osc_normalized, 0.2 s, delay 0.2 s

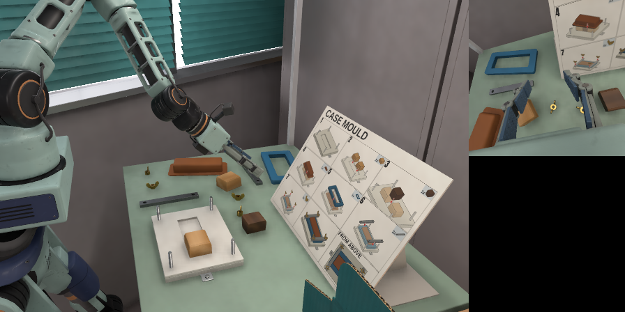R 544 85 111, 73 4 -69, 4 -100 -1, 74. Base. Camera 219 -786 568, 28 86 -42, 95 -31 -1

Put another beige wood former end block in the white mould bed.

[-0.124, 0.150, -0.050, -0.005, 0.032, 0.183, -0.07, 0.000, 0.000, 0.000]
